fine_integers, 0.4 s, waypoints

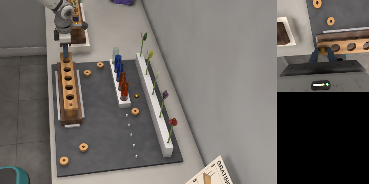R 505 283 124, 0 0 -100, 0 -100 0, 30. Base. Camera 481 -999 1154, 21 68 -70, 98 -20 9
50509,28262,12385,-31381,-20,39,2999,0,0,0

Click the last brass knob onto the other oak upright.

51217,27697,14447,-31378,-19,36,3299,2,0,0
